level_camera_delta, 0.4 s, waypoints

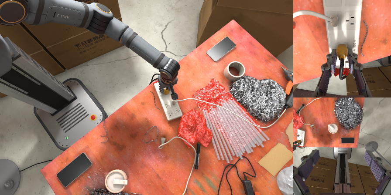R -183 444 -153, 0 100 0, -77 0 -63, 106. L 84 963 312, 1 100 -4, -94 0 -33, 25. Camera 1012, -1 96 27, 100 1 0

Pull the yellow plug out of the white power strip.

R500500500 L500505501495500498475
